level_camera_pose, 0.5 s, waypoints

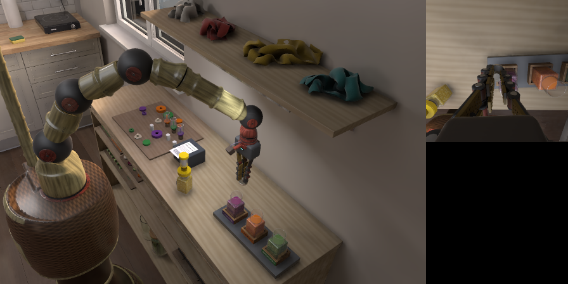R 143 930 1021, -1 100 1, 60 1 -80, 11. Base. Camera 1112, 1 60 80, 100 -2 0
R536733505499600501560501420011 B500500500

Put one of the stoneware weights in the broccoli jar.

R556729460500600500560500420007
